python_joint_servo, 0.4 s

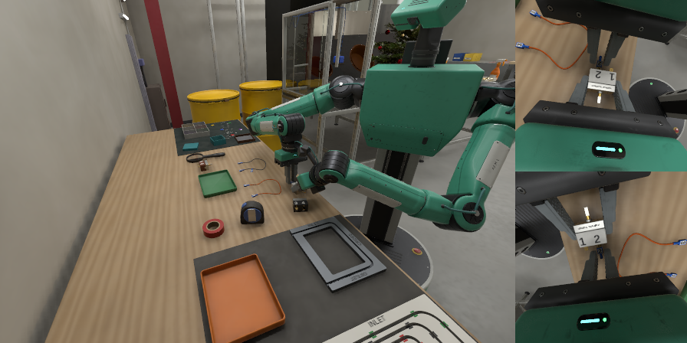R joints 38 63 -38 130 75 -103 -4, 432 -310 30, 4 4 -100, 86 -51 1, 13. L joints 50 -8 -58 83 -105 84 -47, 451 -263 22, -35 -60 -72, -86 51 0, 44. Torso joints 544. Camera 1108 10 479, -72 -50 -48, -55 83 -4
right.servo_j([0.672, 1.094, -0.666, 2.276, 1.313, -1.799, -0.074])
right.gripper.move(0.013)
left.servo_j([0.871, -0.135, -1.010, 1.450, -1.838, 1.464, -0.826])
left.gripper.move(0.044)
torso.move(0.544)

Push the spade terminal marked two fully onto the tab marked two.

right.servo_j([0.652, 1.124, -0.658, 2.279, 1.323, -1.782, -0.090])
left.gripper.move(0.031)
